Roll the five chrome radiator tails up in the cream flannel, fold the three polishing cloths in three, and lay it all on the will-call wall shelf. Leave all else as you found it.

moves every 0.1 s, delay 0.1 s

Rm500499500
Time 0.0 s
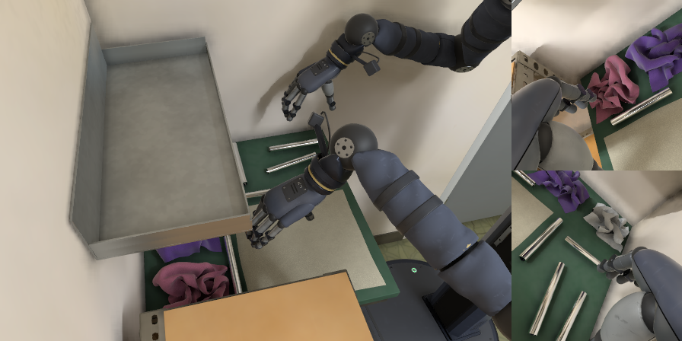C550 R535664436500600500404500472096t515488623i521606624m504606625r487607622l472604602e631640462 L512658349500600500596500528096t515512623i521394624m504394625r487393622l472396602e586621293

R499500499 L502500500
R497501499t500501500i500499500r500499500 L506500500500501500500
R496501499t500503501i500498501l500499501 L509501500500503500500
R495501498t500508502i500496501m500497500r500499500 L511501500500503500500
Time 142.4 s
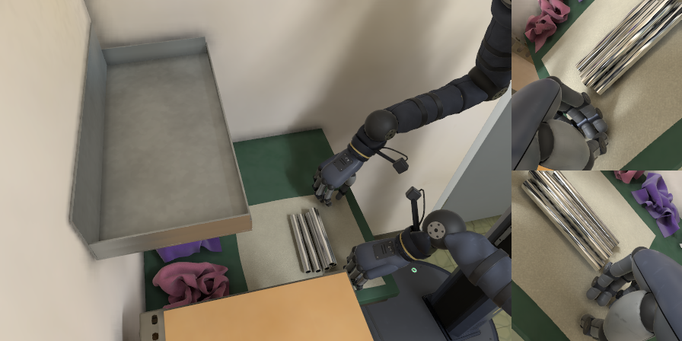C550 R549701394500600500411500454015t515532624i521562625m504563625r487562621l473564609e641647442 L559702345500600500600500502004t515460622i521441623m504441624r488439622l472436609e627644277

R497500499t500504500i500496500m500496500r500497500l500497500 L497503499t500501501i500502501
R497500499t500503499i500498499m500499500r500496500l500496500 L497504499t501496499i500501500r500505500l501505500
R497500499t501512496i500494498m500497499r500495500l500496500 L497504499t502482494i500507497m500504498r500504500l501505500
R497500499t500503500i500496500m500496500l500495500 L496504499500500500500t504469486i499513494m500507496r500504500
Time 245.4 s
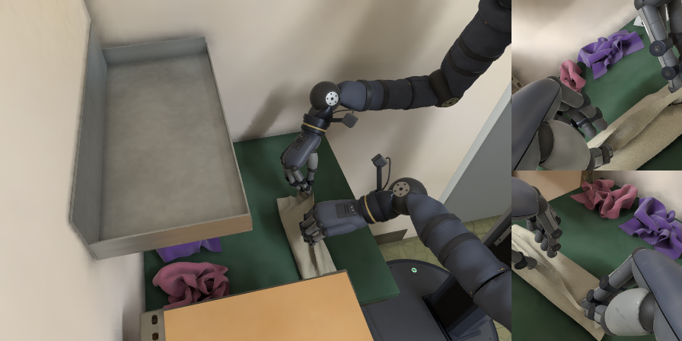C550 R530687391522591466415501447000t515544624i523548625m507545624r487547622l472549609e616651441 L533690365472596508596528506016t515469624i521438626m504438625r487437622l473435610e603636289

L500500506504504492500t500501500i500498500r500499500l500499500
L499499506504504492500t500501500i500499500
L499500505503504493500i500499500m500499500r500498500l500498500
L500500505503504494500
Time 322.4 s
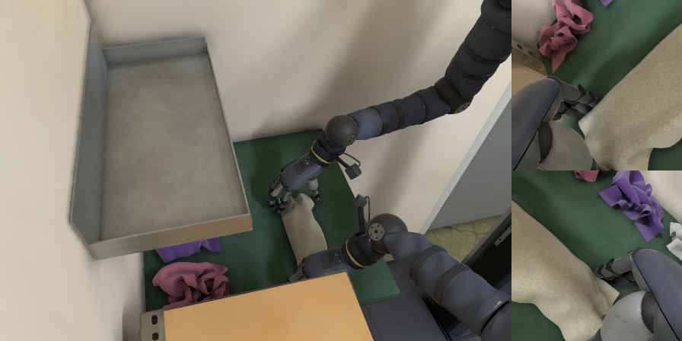C550 R526701391502600493405500468094t515492624i521598626m504605625r488604622l472602603e619652436 L533702337500600490600500506082t514500626i521403626m504403626r487401622l472401605e599629278

R499501499t500513502i500496501m500497500 Lt502477499i500512501m500505500r500506500l500505502
R499502499t501517503i500493502m500495501r500498500 L501504499t502487499i500508500r500504500l500504502
Rt501519501i500491502m500493500r500498500l500498501 L500504499t502496499i500504499r500504500
Rt500515500i500492502r500498500 L500503499t502492497i500513498m500512499r500508500l500507502
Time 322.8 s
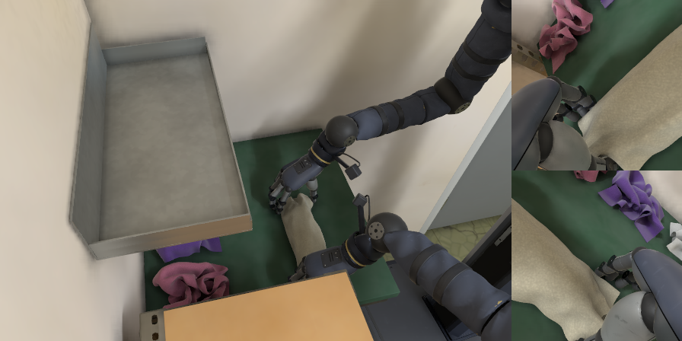C550 R525702391502600493405500469082t515503626i521598626m504603625r488599622l472599605e619652436 L533701338501600491600500506055t514481626i520412627m504410626r487407622l472407608e599629278

R500502500t500514499i500493501m500494500 Lt501496498i500510498m500511499r500515500l501514501
Rt501510499i500496500r500498500l500498501 L501503500t501500499i500507499m500508500
R499502500t500504499i500499499r500497500l500498501 Lt500502500i501505500m500505500r500512500l500511500
R499501500t500498499m500498500r500495500l500497502 L501503500t500502500
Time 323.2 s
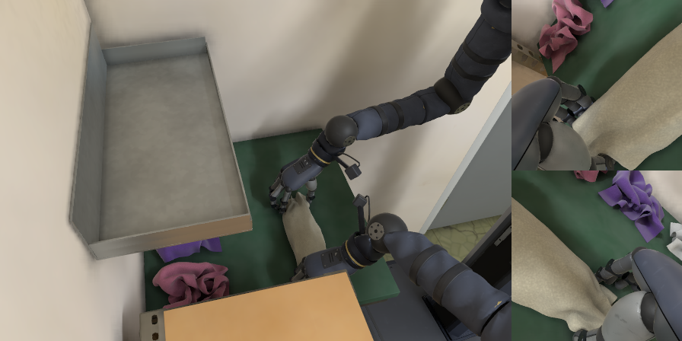C550 R525701391502600494405500469063t515515626i521589628m504597625r488597622l472597606e619652436 L533702338500600490600500506042t516477624i520420625m504421625r487421622l473420609e599629278

Rt500494499i500502498m500497500r500495500l500496502 L501504500t500502500i501503500
Rt500495499i500500498m500495500r500493500l500494502 Li500503500r500502500l500502500
R500501500t500496499 Lm500501500r500502500
R500502500r500495500l500496501 L502504500
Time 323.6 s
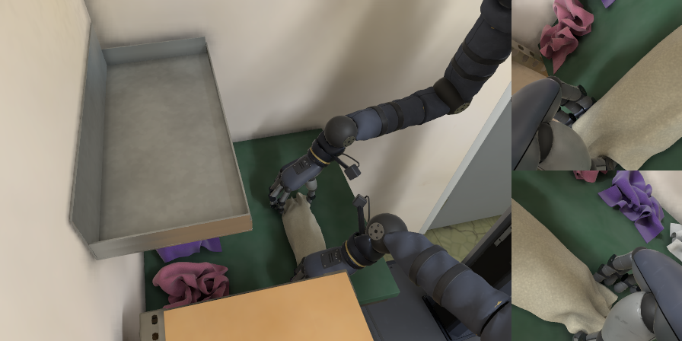C550 R525702391502600493405500468065t515512625i521589626m504595625r488591621l472592608e619652436 L532702337500600490600501506042t516480624i521421625m504424625r487427622l472426610e599629278

Ri500499500m500496500r500496500l500497500 Ll500501500
Rm500496500l500497500
Rt500499500r500499500l500499500 L502505500t500503500i501501500m500499500r500498500l500499500
Rt500495500i500503500m500499500r500504500l500504499 Lt500509501i501496501m500492501r500490500l500491501
Rt500490500i500506500m500502500r500509500l500508498 Lt500516500i501489500m500486500r500483500l500483499
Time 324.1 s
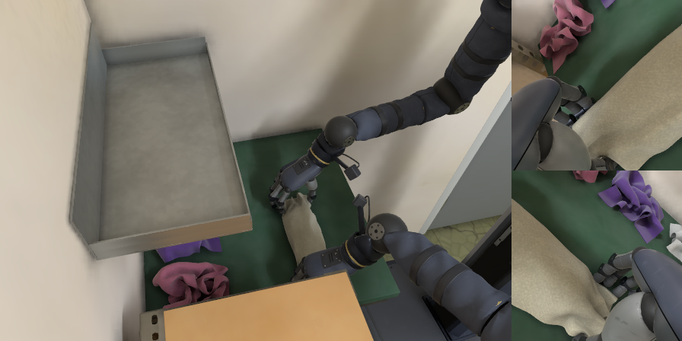C550 R525702391502600493405500468066t515510624i521588626m504593625r488585621l472587609e619652436 L532702338499600490600501506043t515480624i520421625m504425625r487429622l472427610e600629278

Rt500489500i500507500r500510500l501506499 L502504500t500517500i501487500m500485500r500482500l500483498
Ri500504500m500502501 Lt500515500i501486500
Rm500502501l500502499 Lt500507500i501485499m500496500
Rl500503499 Lt500502500i501485499
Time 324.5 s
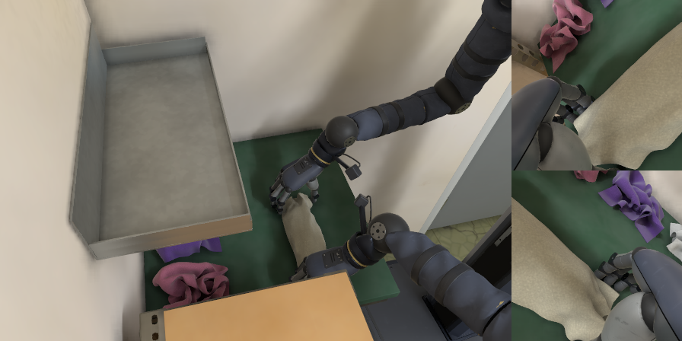C550 R525702391502600494405500469081t515499625i521595626m504595625r488595622l473594607e619652436 L533702338500600490600501506069t515497624i520417626m504409625r487409622l472407608e600629278

R498502499 L498503499t500499500i501487498
Rt500502500m500499500r500494500l500497502 Lt500497500i501500500m500501500r500507500l501506501
Rt500510501i500496500m500498500l500495502 Lt500491501i500510501m500502500
Rt501519501i500491501m500495500l500495502 L499503500t500483501i500515501m500504500
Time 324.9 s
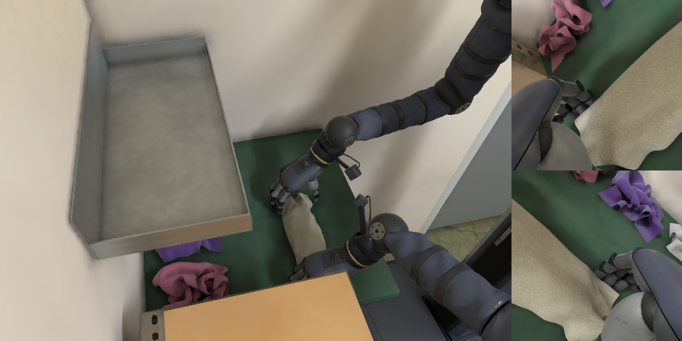C550 R525702391502600493405500469082t515498624i521595626m504594625r488595622l472596606e619652436 L533702338500600490600500505079t515500624i521404625m504409625r487410622l472409608e600629278

Rt501521500i500489501m500494500r500498500l500498501 L500503500t501480500i499515501m500505500
Rt501517499i500490500m500492500r500497500l500499500 L501503499t502475498i500517500m500506500l500501500
R499502499t501515498i500491499m500492500r500495500l500497500 L501503499t502482498m500506500r500503500l500503500
R498502499t500511498i500491499m500489500r500490500l500491500 Lt501494499i500511499m500507500r500509500l500509500
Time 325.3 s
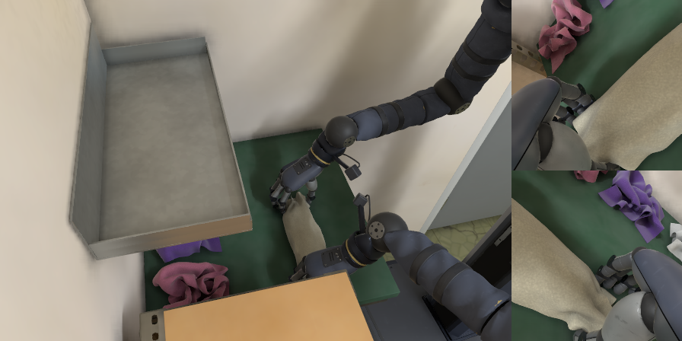C550 R525702391502600494405500469055t516517625i521584626m504589625r488589622l473590609e619652436 L533702338500600491600500505053t515483625i521416626m504414625r487415622l473413609e599629279

R499501499t500505498i500492499m500487500r500487500l500488500 Li500510499m500508499r500512500l500511500
Rt500500499i500496499m500490500r500491500l500492500 L503502500t499504500i500508499m500505499r500508500
Rt499492501i500503500m500497500r499500500l500501500 Lt499507501i500502500m500499500r500499500l499499501
R501501499t499485501i500509500m500505500r500508500l500507500 L502502500t499511501i500495501m500495501r500492500l500495500
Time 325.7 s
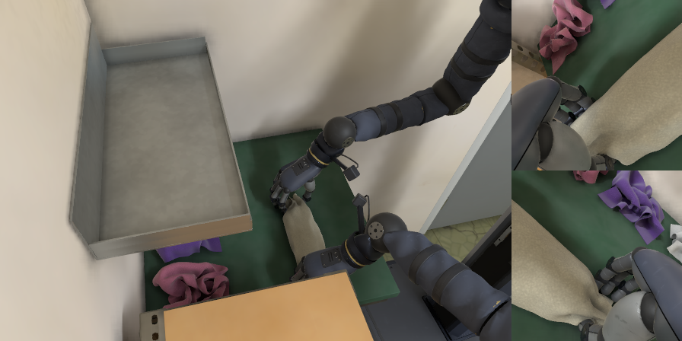C550 R524702390502600494405500468035t516527623i521575625m504579625r488576622l473578609e619652436 L533702338500600490600501506039t516476624i521424625m504423625r487426622l473424609e600629279

Rt499484501i500509500m500506500r500509500 Lt500512501i500493501m500494501r500491500l500491500
Ri500506500m500506500 Li501492500l500493500
Rm500506501l500503500 Lt500504500i501491500l500496500
R498501500 Li501491500l500499500
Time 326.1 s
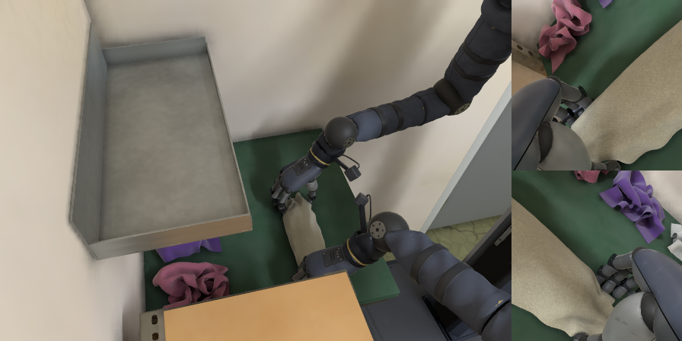C550 R525702390502600494405500469058t515511624i521584625m504582624r488585622l473584609e619652435 L534702338500600490600500506054t515489625i520422625m504417625r487417622l472415609e600629279

Rm500505501l500502500 Li501492500
Rt500505500i500498500m500501501r500494500l500494500 L499503499t500498500i500497500m500502500r500502500l500502500
R498502500t501510500i500496500m500499500
Rt501513499i500494500m500497500 L499504500i501500500m500501500r500503500l500502500
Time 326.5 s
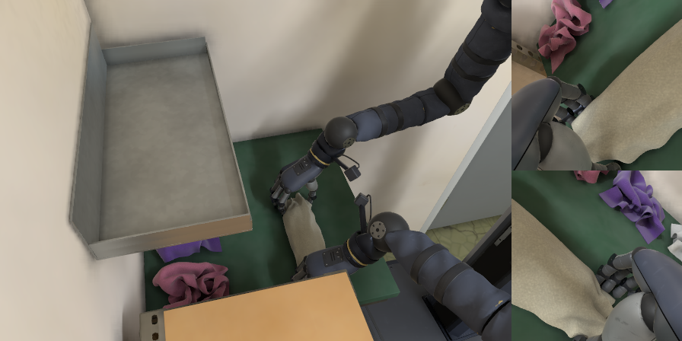C550 R525702390502600493405500469057t515511624i521584625m504583625r488582622l473583609e619652435 L534702338500600490600500505057t515489625i521418625m504417626r487418622l472416609e600629279

Rt501510499i500495500m500497500r500497500l500498500 Lt500492499i500504500m500501499r500505499l500505500
R499501500t500505500i500496500m500496501r500496500l500497500 L499504499t501487499i500506500m500502499
Rt500501500r500495500l500496500 Lt501485499i500507500m500503500r500503500
R500502500t499499500r500497500 Lt501484498i500510500m500505500r500503500l500503500
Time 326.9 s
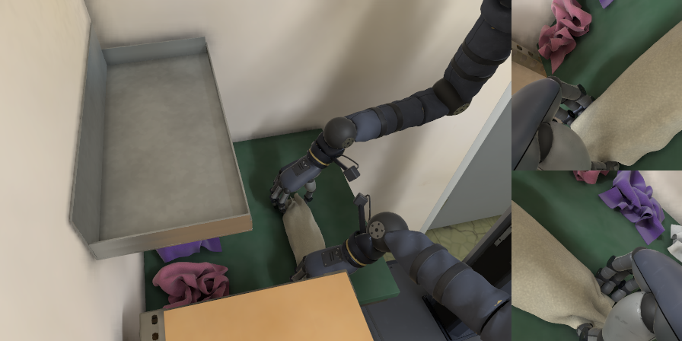C550 R524702390502600493405500468042t516522624i521578625m504581625r488577622l473579609e618652435 L533702338500600491600501506048t515482624i521420625m504419625r487423621l472421609e600629279

Rt499496500i500501500m500498500r500501500l500501500 L501503500t500495499i500507500r500504500l500504500
Rt499493501m500499500r500504500l500504500 L502503500t500504500i500505500r500506500l500505500
R501502500t500493501i500502500r500505500l500505500 Lt499507501i500505500m500502500r500506500l500505500
Rr500503500
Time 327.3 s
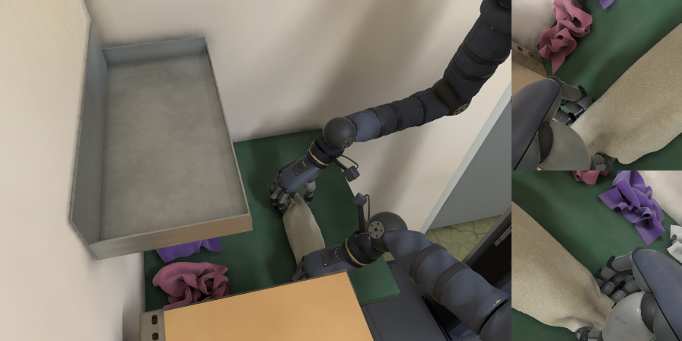C550 R524702390502600493405499468047t515517624i521578625m504580625r488578622l472580609e618652435 L533702338500600490600501506039t515476623i520422625m504424625r487428621l472426609e599629279

Lt500502501
Rt500503500i500499500r500495500l500495500 L502502500r500499500
Rt500510499i500496500m500498500 Lt500502500i501503499m500499500r500496500l500497500
Rt501516498i500492500m500496500 Lt500503500i501502499r500493500l500494500
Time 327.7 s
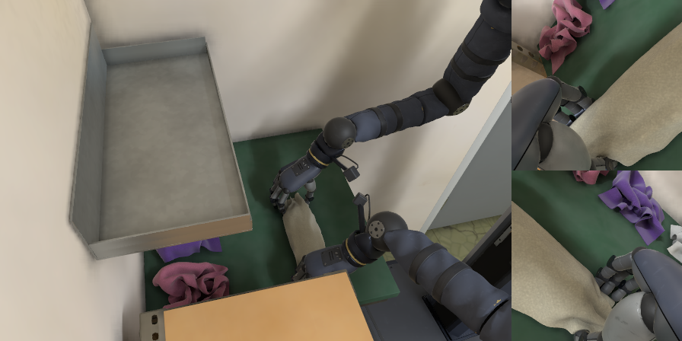C550 R524702390502600493405500469049t515516625i521579625m504580625r488577622l472579609e618652435 L533702338500600490600501506042t515480624i520422626m504425625r487430621l472428609e600629279

Rt501517497i500491499m500495500r500498500l500498500 Lt500503500i501501500m500498500r500494500l500493500
R501502500t501510498m500494499r500497500l500497500 L502502500r500496500
Rt500502500m500494500r500495500l500495500
Rt499497501m500495500r500495500l500495500 Li500502500
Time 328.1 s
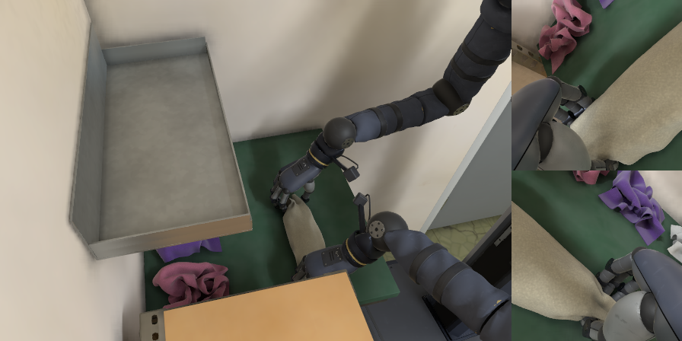C550 R524702390502600493405500468026t516533622i521570624m504577625r488573622l472575609e618652435 L533702338500600490600501506046t515483624i521422625m504423625r487423621l472421609e600629279

Rt499495501i500500501r500496500 Li500503500
R500502500r500497500l500497500
Rt500497501i500501500 Li501504500
Rt500497501i500501500
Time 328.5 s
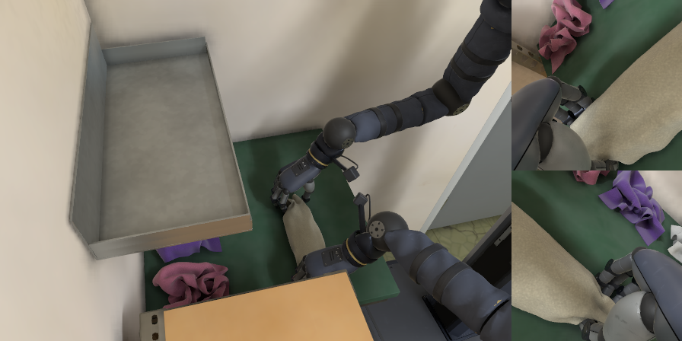C550 R524702390502600493405500468030t515527623i521570625m504575625r488568622l472569609e618652435 L533702338500600490600501506046t515483624i521422626m504423625r487423621l472421609e600629279

Rl501500500 Lt500497500i500503500r500505500l500505500
R501502500500499500500t500496500i500502500m500499500r500503500l500503500 Lt501488498i500507499m500503500
Rt500496500i500501500m500497500r500504500l500504500 L501503501t502477495i500512498m500506499
R502502500500499499500r500504500l500504500 Lt503468490i500520496m500510498r500502500l500502500
R502502500500499499500t500501500i500498500m500496500r500499500l500500499 L502502501t503473490i500519496m500510498r500503500l500503500
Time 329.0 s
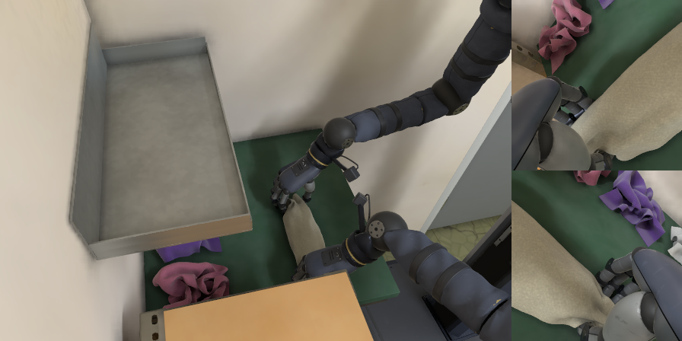C550 R524702390501600493405499468035t515523624i521572625m504574625r488571622l472572609e618652435 L533702339500600490600501506025t516467621i521428625m504427624r487428621l472426609e600629279

R501503500500498499500r500498500l500499500 Lt501484494i500514497m500508499r500505500l500506500
Rt500504500i500496500m500496500r500496500l500496500 L501501500t500494499m500506499r500507500l500507500
R502502500500499499500m501496500 L500502501t500499501i499507499m500504500r500506500l500506500
R502502499500499499500t500503500i500496500r500496500l500495500 Li499508499m500503500r500506500l501505500
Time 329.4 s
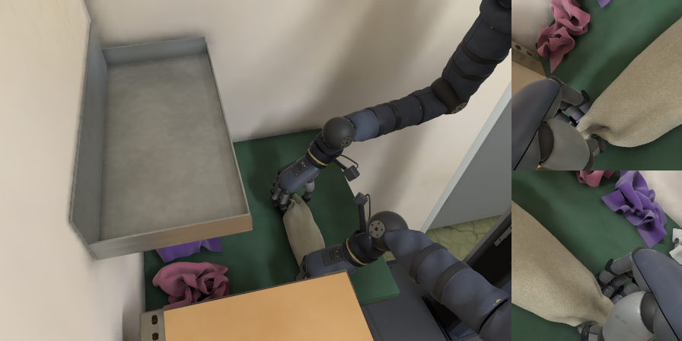C550 R524702390502600493406499466031t515525624i521569625m503573625r488568622l472571609e617652436 L533702339500600490600500506000t517451617i521438623m504437623r487434621l472432610e600629279

R502502499500498500500t500503500i500496500m500496500 Lt500500501i500506499r500504500l501504500
R501502500i500496500m500496500r500495500l500496500 Lt500496499i500508498m500503500r500504500l500504500
R501502500500499499500t500503500i500496500 L501503501t500496499m500503500
R501502500500499499500i500495500m500490500r500495500l500495500 Lt502487494i500513496m500505499r500502500
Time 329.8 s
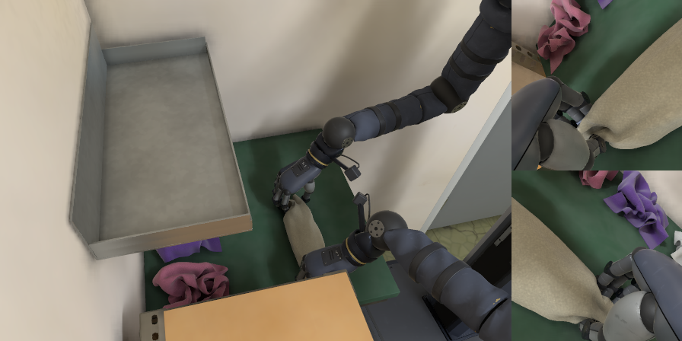C550 R524702389501600493407499464024t515528624i521565625m504569625r488564622l472566609e617652437 L533702339500600490600500506000t516453619i521439624m504439624r487439621l472437610e600629279

R501502500500498499500t500503500i500495500 Lt502485493m500506498l500501500
Rt500503500i500494499m500490500r500495500l500495500 L502503502t502484492i500515495m500506498r500502500l500502500
R501503501500499500500i500494500m500495500 Lt502483491i499516494m501506498
R501503501500499500500t500503501i500495500m500494500r500495500l500495500 L502504502500500499500i499517494m501506498r500502500l500502500
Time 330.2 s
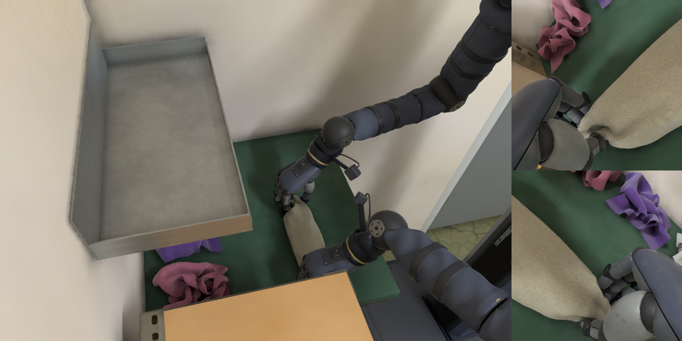C550 R524702389502600493407499462014t515531624i521560625m504561626r488559622l472561609e617652438 L533702339500600490600500506000t517452619i521439624m504441623r487441621l472439610e600629279

R502503501500498499500t500503500i500495500m500494499r500494500l500495500 L502503502t502483491
Rt500504500i500494499l501495500 Lm500506498r500501500
Rt499506500i500494500m500493499r500494500l501494500 Lt502482491i499518494r500501500l500501500
Ri500494500r500494500l500495500 Lr500501500
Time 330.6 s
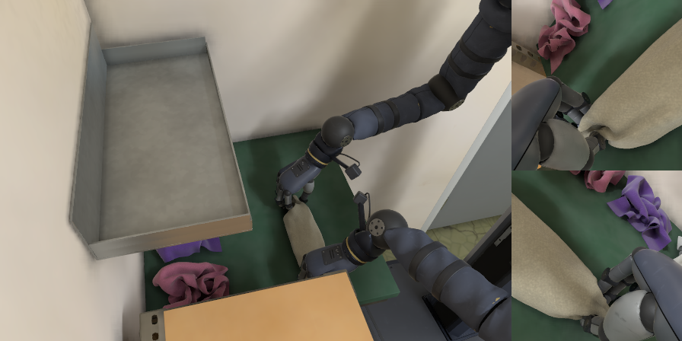C550 R524701389501600493408498460008t516534625i521554626m503559626r488552622l472555609e616651438 L533702339500599490600500506000t517452619i521439625m504442624r487443621l472441610e599630280

Rt499507500i500493499m501493499l500495500 Li500519493m500506497r500501500l501502500
Rt500509499i500493498m501492499 L501504501t502481490i500520493m501507497r500502500
Rt500505499i500496499m501492499
Rm500493499 Lt502481490
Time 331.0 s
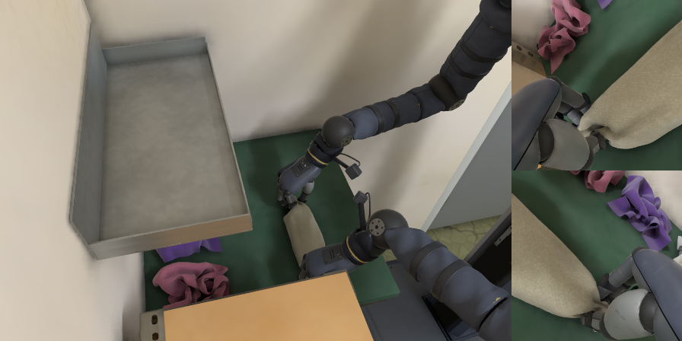C550 R524701389501600493408499460003t515536626i522552626m504555627r488547622l472549609e616651439 L533702339500599490600500506000t517452619i521439625m504443623r487445622l473443610e599630280

R501504501m500492498 Ll500501500
Rt501519494i499490496m500494496 Lt502480489
Rt503532487i498483493m501491494 Li499520492m500507497
Rt505542479i497478489m501489493 Lr500501500
hold
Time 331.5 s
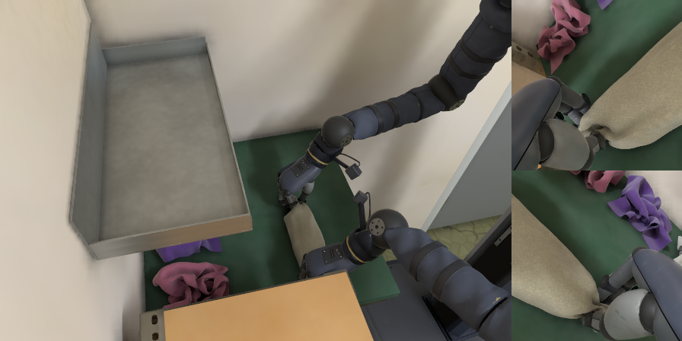C550 R524701389502600493408499460000t515536626i521551626m503552626r488547622l472549609e616651439 L534701339500600490600500506000t517452620i520439625m504444624r487445621l473444610e599630280

Rt506540480 Li501521492
Ri498477489
hold
Lt502479489l500501500
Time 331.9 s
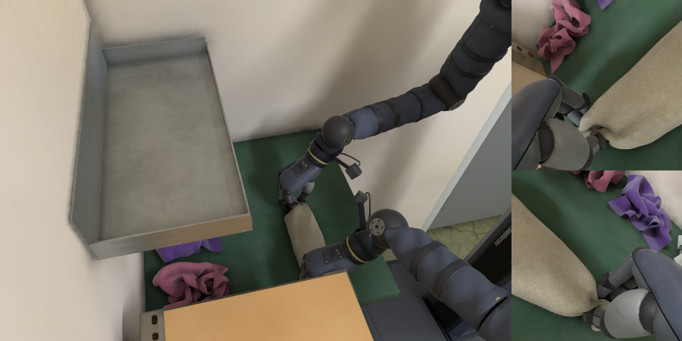C550 R525701389502600493408499460000t515539625i521553626m502552625r488547622l472549609e616651439 L533701339500599490600501506000t518452620i522439626m504444624r487446621l473444609e599630280

Rm503490495
hold
hold
hold
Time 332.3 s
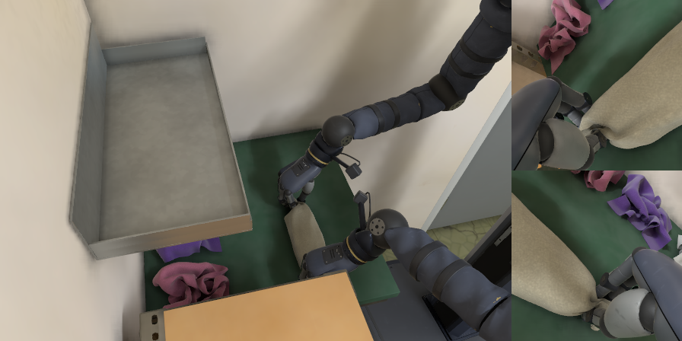C550 R525701389502600493408499460000t516540625i522553627m504552626r488547622l472549609e616651439 L534701339500600490600501506000t518451620i523438626m504445624r487446621l473445609e599630280

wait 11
R500502500 L501503501
R499500499 L501501502
R499497499 L500499502500501499500r500501500
R499494499m501489494 L500496502
R499492499 L500492501501501500500
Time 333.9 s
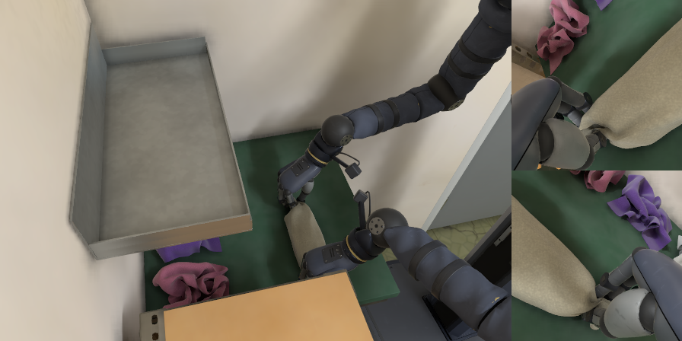C550 R524701389502600493408500460000t516540625i522553627m504553626r488547622l472549609e616651439 L534701340501600490600500505000t519451620i524438626m504445623r487447621l473445609e599630280

R499490499 L499489501501501500500
R499489499 L499489501
R499489500 L499490501500501500500
R498490501 L500490501
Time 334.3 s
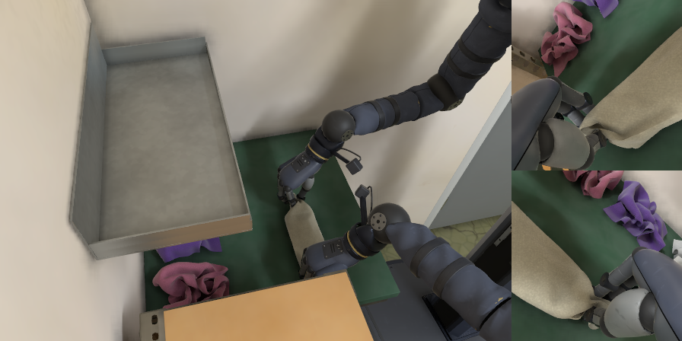C550 R524696388502600493408499460000t516541625i522553627m503552626r488547622l472549609e616651439 L533697340501600491600500504000t519451620i524438626m504445623r487447621l473445609e599628278

R498490501 L500489502501501501500
R499489501 L499488502
R500489501500500501500 L499488501
R499489501 L500488501500500501500m500506498
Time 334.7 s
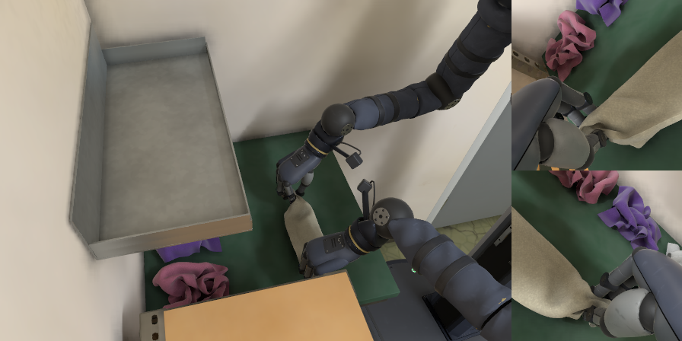C550 R523692389502600493408499460000t516541625i522554627m503552626r488547622l472549609e615651439 L533692341500600492600500503000t519451620i524438626m504445623r487447621l473445609e598627277

R499489501499500501500 L500488501e497494497
R499489500 L500489501501501501500e497494496
R500489500 L500490501t501479488i496522491l500501500e498496496
R499490501500500501500 L500490501
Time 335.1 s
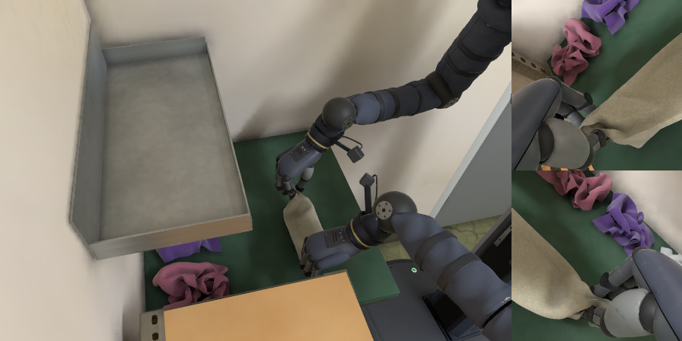C550 R523688389501600492408498460000t516541625i523554627m503552626r488547622l472549609e614651440 L533688342499600492600501502000t519451620i524438626m503447623r487447621l473445609e597625276

R499492501 L500491501500500501500i497523491
R500493501 L501494501
R500495501 L501495500
R500497500 Lm501505498r500501500
